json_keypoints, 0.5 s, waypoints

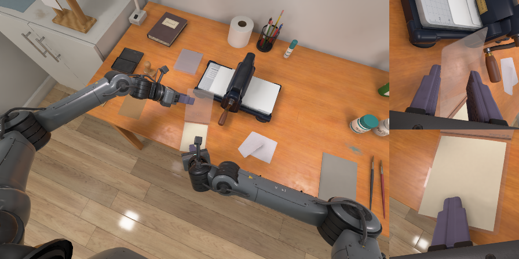R 395 106 20, 53 38 -76, 57 -82 -1, 0. L 573 196 70, 40 -73 -55, -43 -68 59, 36. Base. Head 22 69. Camera 212 21 755, 33 14 -93, 38 -93 0
{"right": {"points": [331.2, 61.0, 111.8, 388.8, 114.2, 20.4, 400.3, 97.8, 20.2]}, "left": {"points": [525.0, 283.1, 136.2, 561.3, 176.6, 86.0, 585.3, 214.7, 53.3]}, "base": [0.0, 0.0, 0.000], "head": [0.389, 1.201]}

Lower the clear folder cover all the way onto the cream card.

{"right": {"points": [330.6, 61.5, 109.4, 388.3, 113.5, 17.3, 399.9, 96.7, 17.4]}, "left": {"points": [477.7, 273.4, 157.1, 506.3, 169.0, 98.4, 544.2, 204.9, 79.3]}, "base": [0.1, -0.6, 0.000]}
